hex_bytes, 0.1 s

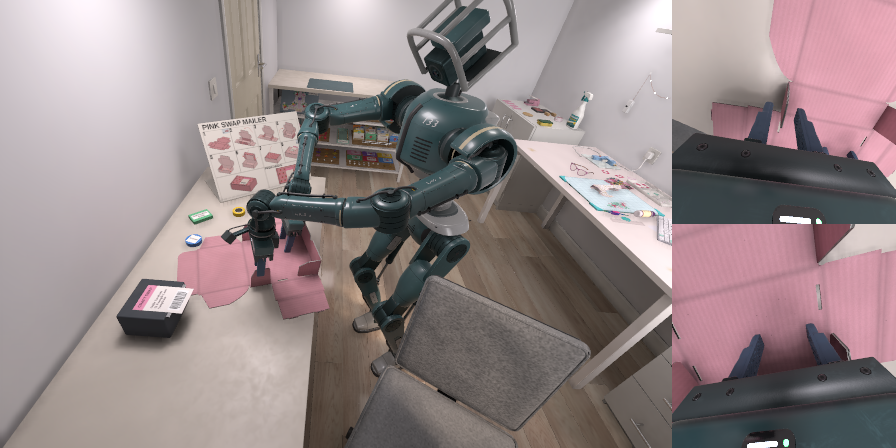R -104 715 809, -19 98 -7, -35 0 94, 60. L -151 649 623, -8 100 -2, -33 -1 94, 31. Base. Camera 1551, 6 61 79, 100 -10 0

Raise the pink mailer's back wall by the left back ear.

8008008008008008007457F68088807FE7DF7F1FFF800800800
